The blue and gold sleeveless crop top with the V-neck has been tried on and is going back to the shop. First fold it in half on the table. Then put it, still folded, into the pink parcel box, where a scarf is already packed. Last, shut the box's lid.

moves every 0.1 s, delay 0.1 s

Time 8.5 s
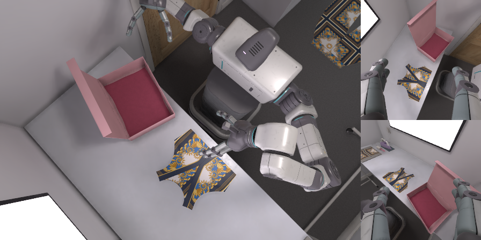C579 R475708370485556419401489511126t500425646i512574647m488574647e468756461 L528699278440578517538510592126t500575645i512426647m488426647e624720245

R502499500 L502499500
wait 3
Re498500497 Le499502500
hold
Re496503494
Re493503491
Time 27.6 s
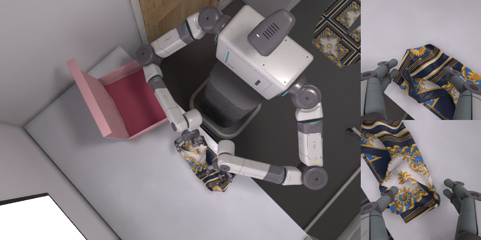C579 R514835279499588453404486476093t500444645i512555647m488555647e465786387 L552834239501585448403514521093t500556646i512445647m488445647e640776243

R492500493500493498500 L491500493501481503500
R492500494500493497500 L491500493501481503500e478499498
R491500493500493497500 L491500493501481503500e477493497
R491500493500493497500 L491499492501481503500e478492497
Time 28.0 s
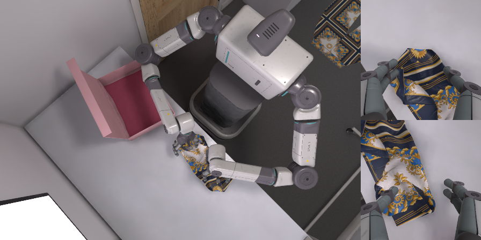C579 R510835275507588453407489466093t500444645i512555647m488555647e465786387 L548835236512587451401509493093t500556646i512445647m488445647e632776243

R492499493500493498500 L492499493501482502500e480493498
R492500494500494498500 L493499494501483502500e482497500
R494499495500495498500 L494499495501486502500e486498501
R496499497500496499500 L496500497501490502500e489498500
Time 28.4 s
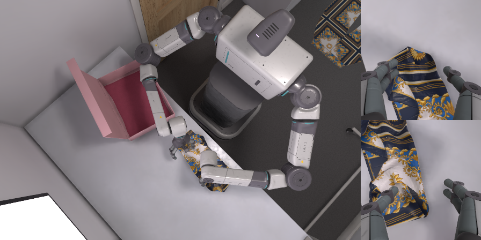C579 R506836272514588455410492457093t500444645i512555647m488555647e465785387 L544835233521588457406507467093t500556646i512445647m488445647e625775243

R498499499 L497499498500493502500e492496499
R499499499500499499500 L498499499500496501500
hold
R500499501
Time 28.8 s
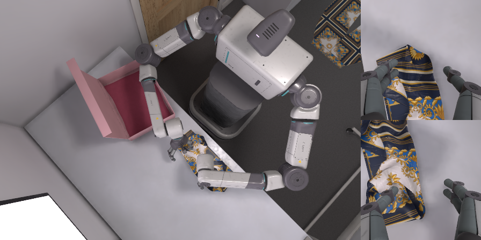C579 R505836271517588455411494454093t500444645i512555647m488555647e465786386 L543836232523589460409505459093t500556646i512445647m488445647e623773243

L501498501500500500500
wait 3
R501499501
hold
R501499501
hold
hold
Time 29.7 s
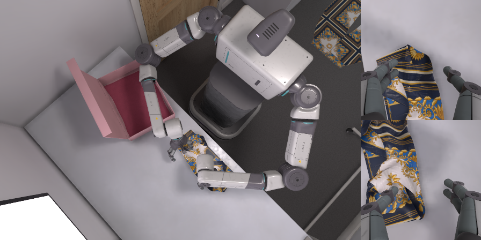C579 R505836271517588455411494454093t500444645i512555647m488555647e465786386 L543836232523589460409505459093t500556646i512445647m488445647e623773243

R503504504 L501504502
R506511508 L502511502
R508516512 L503516502
R508518514 L503518502
R506516512 L503516502
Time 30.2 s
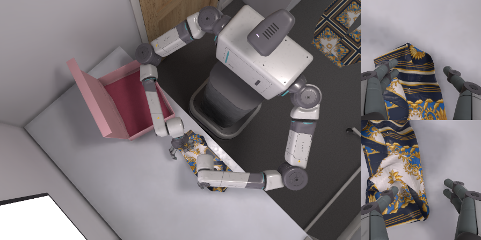C579 R508841274517588455411494454093t500444645i512555647m488555647e465788390 L544841232523589460409505459093t500556646i512445647m488445647e623776243

R504514508 L502513502
R503510504 L501511501
R501509502 L501510501
R500505501 L501505501
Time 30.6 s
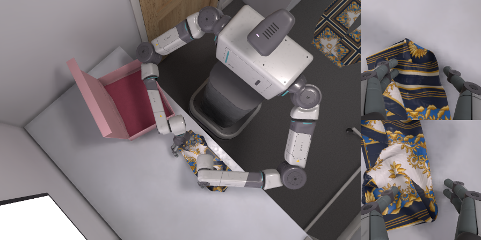C579 R510847277517588455411494454093t500444645i512555647m488555647e466790391 L544847233523589460409505459093t500556646i512445647m488445647e623777244

hold
hold
hold
R502500501499499501500t500507500i500495500m500496500 L501499501t500494500i500505500m500505500
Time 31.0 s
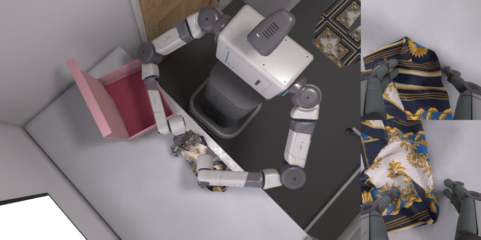C579 R509848277517588455411494454094t500444645i512555647m488555647e466790391 L545848233524589460409506459093t500556646i512445647m488446646e623778244

R503500501 L502499502
R503500502i500495500m500495500 L503499502i500505500m500506500
R503500502t500503500i500495500m500495500 L503499502500501500500i500505500m500506500
R503500502i500495500m500495500 L503499502i500505500m500506500
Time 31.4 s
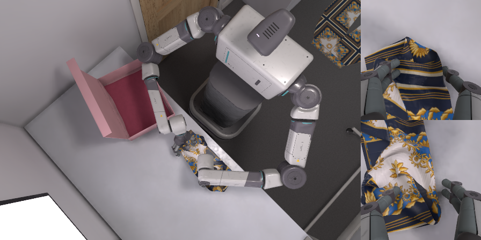C579 R511848277518587455412494454084t500449645i512550647m488551647e466790391 L545848233524589460409506459083t500550646i512450647m488449646e623778244

R503500502500499502500t500502500i500495500m500495500 L503499502500501500500t500499500i500505500m500506501
R503500502t500502501i500495500m500495500 L503499502t500497500i500505500m500506501
R504500502t500502501i500495500m500495500 L503499503500501500500i500505500m500506500
R504501502499498501500t500503500i500495500m500495500 L504500503t500496500i500505500m500505500
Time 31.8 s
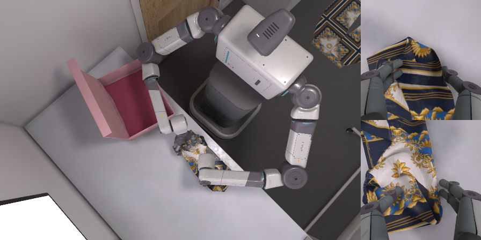C579 R512848278517588455412493453074t500453645i512544647m488545647e466790391 L546848234523589460408506460076t500548646i512456647m488454647e624778244

R504501502499497502500i500495500m500495500 L503500502500501500500i500505500m500505500
R504501502t500502500i500495500m500495500 L503499502500501500500t500497500i500505500m500505500
R504501502t500505500i500495500m500495500 L503499502500501500500t500497500i500505500m500505500
R504501503500498502500t500505501i500495500m500495500 L503500502500501499500t500495500i500505500m500505500
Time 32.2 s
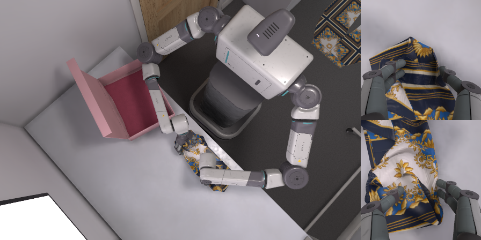C579 R513848278517588455413492451064t500457645i512538647m488539647e466790391 L548848235523589460408507462068t500545645i512462647m488459646e625778244

R504501503t500505500i500495500m500495500 L503500503500502499500t500495500i500505500m500505501
R503501502499498502500t500505500i500495500m500495500 L503499503501502500500t500495500i500505500m500505501
R503501502499498502500t500505500i500495500m500495500 L504499502501502500500t500495500i500505500m500505500
R504501502499497502500t500505501i500495500m500495500 L504500502500502499500t500495500i500505500m500505500
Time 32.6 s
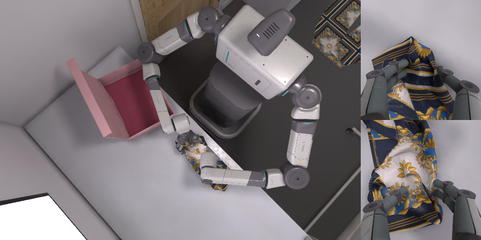C579 R515848279517587455415490448051t500464645i512532647m488533647e466790391 L549848235523589460407509465056t500539646i512468647m488465647e627777244

R504501502i500495500m500495500 L503500502500502499500t500495500i500505500m500505500
R503501502500498502500t500504500i500495500m500495500 L503499502500502499500t500495500i500505500m500505500
R503502502500498502500t500505500i500495500m500494500 L503500502501502499500t500495500i500505500
R503502502499497502500t500505500i500495500m500494500 L503500502501503499500t500495500i500505500m500504500
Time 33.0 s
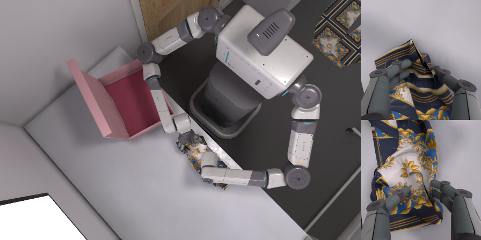C579 R516848279517588455417489445040t500469645i512526647m488528647e466790391 L550848236524589460406510467045t500533646i512474647m488470646e627777244

R503501502499496503500t500504500i500495500m500494500 L504500503501503499500t500495500i500505500m500504501
R503501502499496503500t500504501i500495500m500494500 L504500503501504498500t500495500i500505500m500504501
R503502502499496503500t500504501i500495500m500494500 L503500503501504498500t500495500i500505500m500504500
R503502503499495503500t500504501i500495500m500494500 L503500502501504498500t500495500i500505500m500505500
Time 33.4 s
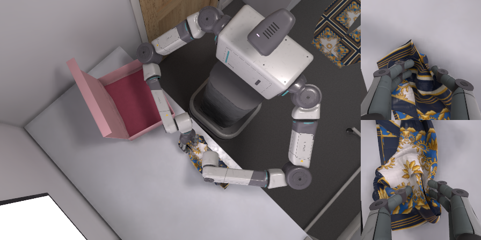C579 R518848280518588455420486441029t500475645i512520647m488521647e466790391 L551848237523589460405513473035t500528646i512480647m488474647e628777243

R503502502499495504500t500505500i500495500m500494500 L504500502501504498500t500495500i500505500m500505500
R503502502498494504500t500505500i500495500m500494500 L504500502501505498500t500495500i500505500m500505500
R503502502498493504500t500505500i500495500m500494499 L504500502502506497500t500495500i500505500m500505500
R503502502498492505500t500504500i500495500m500493499 L503500502502508496500t500494500i500505500m500505500
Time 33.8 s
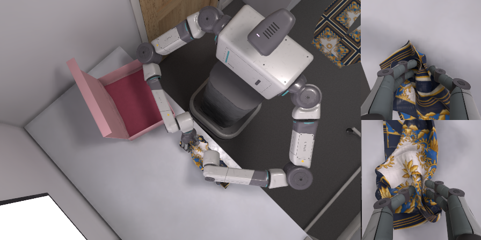C579 R519848281518587455426482436017t500481645i512515647m488516647e466789390 L552848237523589460404515478025t500524646i512485647m488479647e629776243

R503502502499492505500t500504501i500495500m500494500 L503500503502508496500t500494500i500506500m500505500
R502502502499493505500t500503501i500494500m500494500 L503501502502507497500t500494500i500506500m500505500
R501502502499495503500t500503501i500494500m500494500 L502501502502505497500t500494500i500506500m500505500
R501502502499497502500t500504500i500493499m500493499 L502501501501503498500t500494500i500506500m500505500
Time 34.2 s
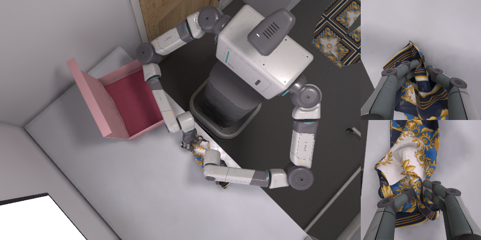C579 R520848281517587455434476429008t500486645i512511648m488511648e465788390 L553848238523589460403521490015t500519646i512490648m488484647e630775243

Rt500505500i500492499m500492499 Lt500493499i500507499m500506499
Rt500501500i500491499m500491499 Lt500498499i500508499m500506500
Rt500504498i500493497m500493497 Lt500499499i500508499m500506500
Rt500512495i500488494m500488494 Li500504498m500507499
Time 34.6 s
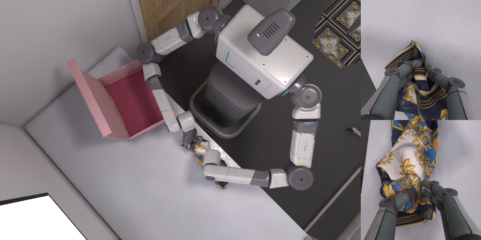C579 R520847281517587454435475428005t500486646i512508649m488508649e465788390 L553848238523589460403521490011t500518646i512493649m488487648e630775243

R500502501t500518492i500485492m500484492 L501500500t500496499i500505498m500503499
R499496501500501501500t500519492i500484492m500483492 L501495501499500501500t500490497i500509496m500507497
R499489500500502503500 L502488502498501502500t500484494i500514494m500511495
R499480499499502504500 L503479504498501503500t500483493i500515493m500511495
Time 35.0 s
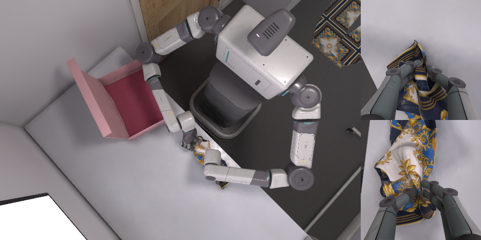C579 R520847281516588454435475429002t500488645i512508648m488508648e465788390 L553847238523588459403521490008t500517646i512495648m488490646e630775243

R499473498498503505500 L505473505497501504500t500490496i500510495m500505498
R498471499498503505500 L505471505497501504500t500492497i500509496m500503499
R498472499498503505500 L504472504497501504500t500490497i500510496m500504499
R498478499498503504500 L503477503497501503500t500492497i500509496m500503499
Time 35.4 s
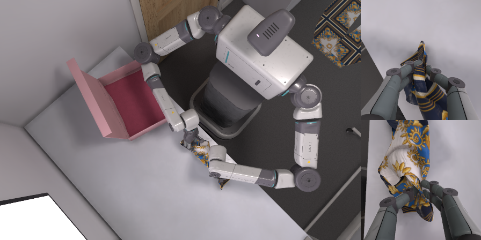C579 R519835280507587451434468432002t500489645i512508647m488508648e463783387 L555835240516588455401514492005t500516646i512495648m488492645e635770241

R499484499 L503484503t500491497
R500491500499501501500 L501491502
hold
hold
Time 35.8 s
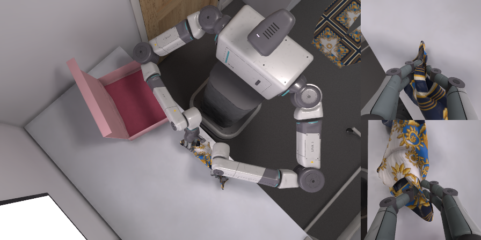C579 R519831279504586450433465434002t500489645i512508647m488508648e463781386 L555831240515587454401512492005t500516646i512495648m488493646e637769241

hold
L501499501
hold
hold
